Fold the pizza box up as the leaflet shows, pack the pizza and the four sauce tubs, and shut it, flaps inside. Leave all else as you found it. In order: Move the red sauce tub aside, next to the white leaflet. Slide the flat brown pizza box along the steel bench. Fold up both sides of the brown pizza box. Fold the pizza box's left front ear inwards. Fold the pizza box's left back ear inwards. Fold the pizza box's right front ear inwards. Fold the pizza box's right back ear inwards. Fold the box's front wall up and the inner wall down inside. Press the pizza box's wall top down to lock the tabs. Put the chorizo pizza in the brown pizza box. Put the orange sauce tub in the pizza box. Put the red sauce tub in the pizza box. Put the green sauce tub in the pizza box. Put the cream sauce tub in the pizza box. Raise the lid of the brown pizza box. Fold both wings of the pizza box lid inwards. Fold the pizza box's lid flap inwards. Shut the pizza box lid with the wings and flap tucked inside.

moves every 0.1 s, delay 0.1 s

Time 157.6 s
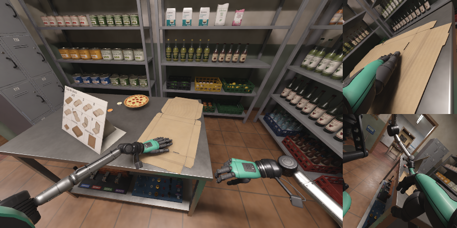C538 R556630303457590507411456512041t515518624i524575625m506575626r490540566l479539560e608588219 L481653346523596515419527447032t555396575i526355596m503344599r482354596l460377585e402590264 E507535

L519506459497496503500i503502499m503507508
L519506459497496503500i502501501m503507509r502504504
L519506459497496503500i500501502m504508509
L519505459498496503500m504509510r503505505
L519506459497496503500i499502503m504510510
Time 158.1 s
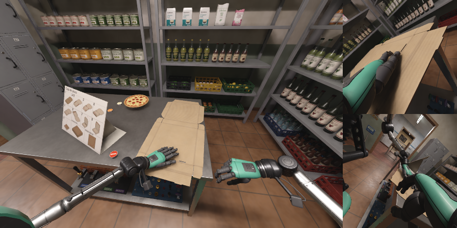C538 R556630303457590507411456512041t515518624i524575625m506575626r490540566l479539560e608588219 L490653328521596517424527441032t555396575i530356594m503343598r481353595l460377585e402595250 E507535

L519506459497495503500i499502503m505510510r503505505
L518506459497495503500i499502503m505510511
L519506459497496503500i499502503m505509510r502505506
L514494468497497503500i499502503m504510511r502505506
L507475482
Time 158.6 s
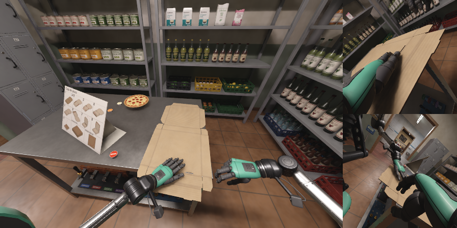C538 R556630303457590507411456512041t515518624i524575625m506575626r490540566l479539560e608588219 L499653310520596520431528434031t555396575i527356595m504345600r482355596l460377585e409602230 E507535

L502459495m503510510
L500450500i500499500m500501501r499498498e497500508
L500461500i500499499m498494494r498496496e499501506
L500479500m497492492e500501504
Lr499498498e500500502
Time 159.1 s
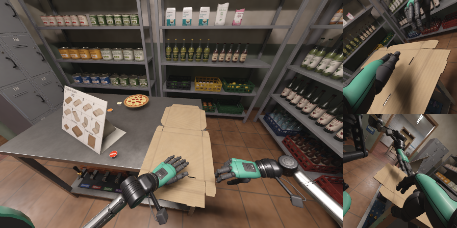C538 R556630303457590507411456512041t515518624i524575625m506575626r490540566l479539560e608587218 L500636305518597518431525432027t555396575i527357597m507352608r483357600l460377585e410602227 E507535

hold
hold
L490508513500513500500
L479515525500525500500
L470518536500530500500
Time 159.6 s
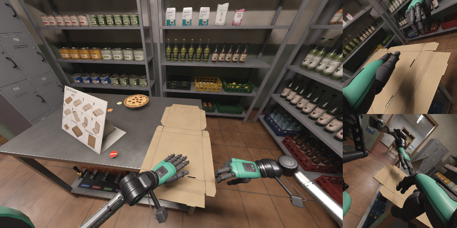C538 R556630303456590507411456512041t515518624i524575625m506575626r490540566l479539560e608587219 L500635306518597516427525436029t555396575i527357597m505347602r482355597l460377585e407601232 E507535

L470517536499527500500e472467556
L479510526500518500500e490482532
L491503511500509499500
hold
L500500499
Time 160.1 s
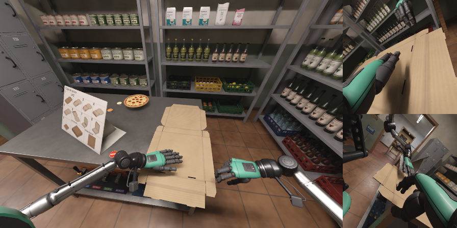C538 R556630303457590507411456512041t515518624i524575625m506575626r490540566l479539560e608587218 L489642319523597509409524468029t555396575i527357597m505347602r482355597l460377585e395588253 E507535

hold
L500505501
L500515500
L500525499
L499530499
